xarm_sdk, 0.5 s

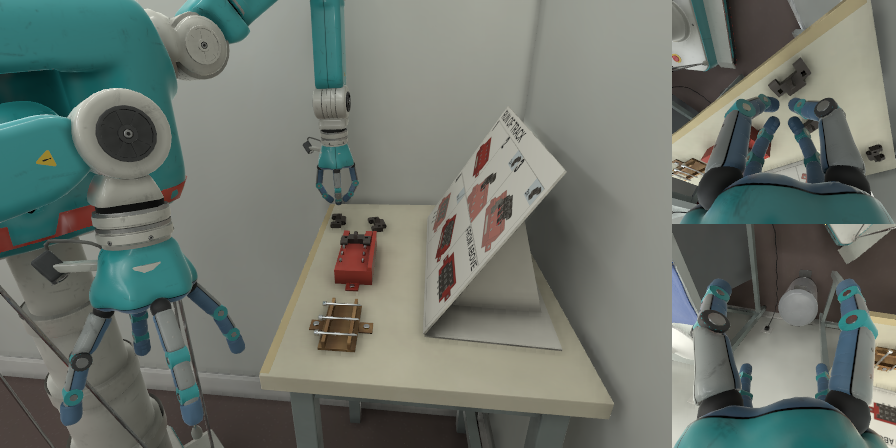R 398 43 149, 19 -12 -97, 2 99 -12, 126, tips 0 -73 123, 72 0 123, 0 72 123, -72 0 123. L 45 558 74, 1 1 -100, -78 63 -1, 19, tips 0 16 123, 16 0 123, 0 -16 124, -16 0 123. Base. Camera 724 -9 426, -70 57 -43, 65 76 -5
right.set_servo_cartesian([398.2, 43.4, 149.1, -173.1, 10.9, -179.9])
right.set_gripper_position(850)
right.move_thumb(0.0, -72.6, 123.2)
right.move_index(72.4, 0.0, 123.3)
right.move_middle(0.0, 72.4, 123.3)
right.move_ring(-72.4, 0.0, 123.3)
left.set_servo_cartesian([45.3, 558.0, 73.8, -179.5, 0.7, -128.7])
left.set_gripper_position(126)
left.move_thumb(0.0, 16.0, 123.2)
left.move_index(16.2, 0.0, 123.4)
left.move_middle(0.0, -16.1, 123.6)
left.move_ring(-15.9, 0.0, 123.2)
base.move(0.0, 0.0, 0.0)

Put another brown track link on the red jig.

right.set_servo_cartesian([398.6, 43.5, 148.9, -173.1, 10.9, -179.9])
right.move_index(72.3, 0.0, 123.3)
left.set_servo_cartesian([35.1, 562.3, 51.0, -179.5, 0.3, -127.9])
left.set_gripper_position(125)
left.move_thumb(0.0, 15.5, 123.2)
left.move_index(16.3, 0.0, 123.4)
left.move_middle(0.0, -16.3, 123.5)
left.move_ring(-16.1, 0.0, 123.1)
